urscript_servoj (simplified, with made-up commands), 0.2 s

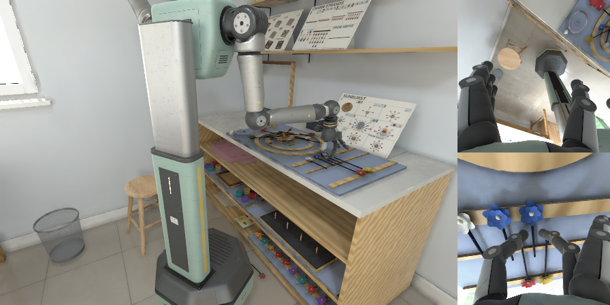R joints 1 1 41 96 -3 -89 -12, 394 -522 840, 10 -10 -99, 88 -45 13, 17, tips 0 -18 145, 23 97 134, 0 16 147, -23 101 131. L joints 161 52 -139 121 -84 39 -127, 410 330 1315, 0 0 -100, 0 -100 0, 126, tips 0 76 145, 23 -74 147, 0 -74 147, -23 -74 147. Torso joints 888. Base. Camera -782 -694 1308, 77 50 -38, 54 -84 -2
right: servoj([0.0088, 0.0218, 0.7241, 1.6777, -0.0499, -1.5571, -0.2031])
right: rq_move(221)
right: set_thumb([0.000, -0.018, 0.145])
right: set_index([0.023, 0.097, 0.134])
right: set_middle([0.000, 0.016, 0.147])
right: set_ring([-0.023, 0.101, 0.131])
left: servoj([2.8153, 0.9079, -2.4212, 2.1131, -1.4613, 0.6799, -2.2126])
left: rq_move(0)
left: set_thumb([0.000, 0.076, 0.145])
left: set_index([0.023, -0.074, 0.147])
left: set_middle([0.000, -0.074, 0.147])
left: set_ring([-0.023, -0.074, 0.147])
set_torso([0.888])
set_base([0.000, 0.000, 0.0000])

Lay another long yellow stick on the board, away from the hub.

right: servoj([0.0233, 0.0271, 0.7137, 1.7099, -0.0525, -1.6073, -0.2040])
right: set_thumb([0.000, -0.019, 0.145])
right: set_index([0.023, 0.101, 0.131])
right: set_ring([-0.023, 0.103, 0.129])
set_base([0.000, 0.000, 0.0001])
